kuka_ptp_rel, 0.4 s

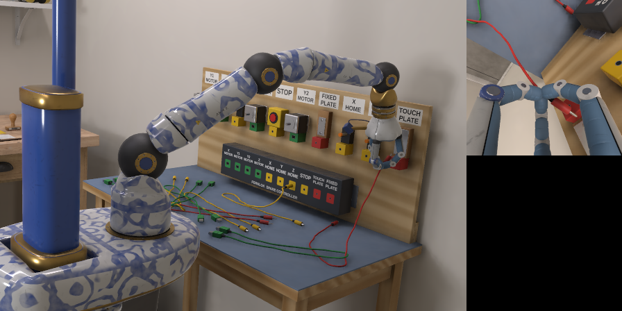R joints 26 47 4 49 6 72 -34, 667 -235 222, 26 5 -97, 95 15 26, 0, tips 0 -11 132, 7 -1 135, -6 -2 134. Torso joints 577. Base. Camera -678 -1105 582, 66 72 -23, 75 -66 7

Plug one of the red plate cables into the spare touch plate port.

PTP_REL {A1 0.36, A2 -5.28, A3 -0.93, A4 11.18, A5 0.06, A6 -5.76, A7 2.02}
GRIP(7.4)
